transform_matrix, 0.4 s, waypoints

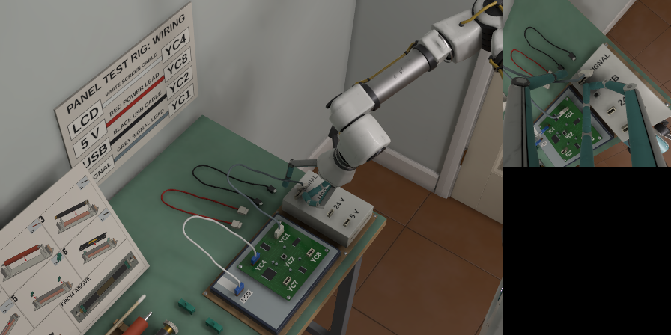R 504 -243 64, 40 -3 -91, -91 -7 -40, 28, tips 0 -51 199, 5 6 194, 1 -2 193. Base. Camera 142 731 1437, 29 -56 -78, -89 -46 0
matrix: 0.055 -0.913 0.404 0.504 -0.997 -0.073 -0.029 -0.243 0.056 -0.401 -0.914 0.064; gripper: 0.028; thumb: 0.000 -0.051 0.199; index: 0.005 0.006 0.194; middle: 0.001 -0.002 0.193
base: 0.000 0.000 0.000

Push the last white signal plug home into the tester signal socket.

matrix: 0.054 -0.913 0.404 0.501 -0.997 -0.072 -0.029 -0.242 0.055 -0.401 -0.914 0.067; gripper: 0.024; thumb: 0.000 -0.052 0.200; index: 0.000 0.001 0.191; middle: 0.002 0.002 0.194
